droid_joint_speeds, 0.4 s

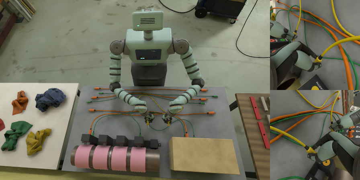R joints 52 16 -40 85 68 -90 -21, 535 2 912, 44 -24 -87, 0 96 -26, 5, tips 13 26 104, 14 49 105, 5 38 53. L joints 44 36 -35 97 77 -95 -26, 534 161 914, 44 36 -83, -3 92 38, 4, tips 12 -29 104, 14 -52 105, 5 -38 53. Torso joints 293. Base. Camera 826 26 2059, -44 -11 -89, -6 99 -9

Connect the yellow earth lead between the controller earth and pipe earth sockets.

[0.02, -0.03, 0.00, -0.10, -0.01, 0.06, -0.09, 1.00, 0.000, -0.008, 0.002, -0.004, 0.012, 0.006, 0.000, 0.000, 0.000, 0.00, -0.03, -0.01, -0.08, -0.03, 0.06, -0.09, 0.99, 0.001, 0.005, 0.003, -0.001, -0.003, 0.002, 0.000, 0.000, 0.000, 0.000, 0.000, 0.000, 0.000]
